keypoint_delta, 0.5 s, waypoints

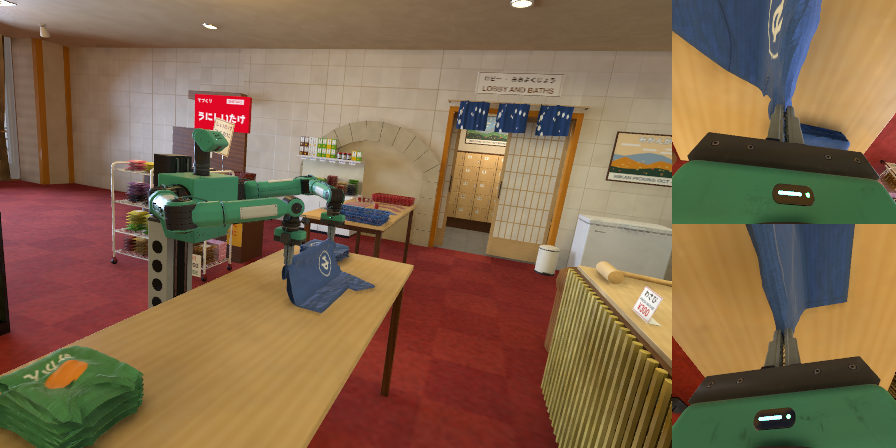R -137 428 1323, -1 100 1, 93 1 -36, 4. L 17 429 1740, 0 100 1, -93 0 37, 4. Base. Camera 593, 2 20 98, 100 -10 0

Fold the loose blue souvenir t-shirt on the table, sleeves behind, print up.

R541456484504501498496500501 L541456484504500498496500502 B500500500
